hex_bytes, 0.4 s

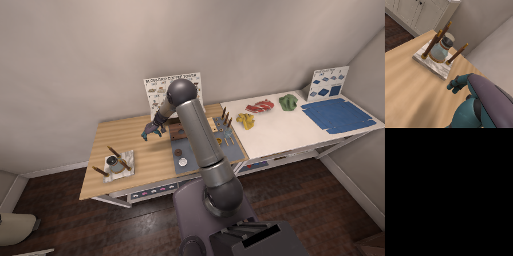R -271 754 483, -2 100 1, -96 -2 -27, 82, tips 15 -2 125, 24 95 125, 6 96 125, -10 41 66, -21 39 59. Base. Camera 919, 0 80 60, 100 0 0

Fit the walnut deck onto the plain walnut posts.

5B74349CF82080E83C252800800800800800800800800800800800800800800800800800800
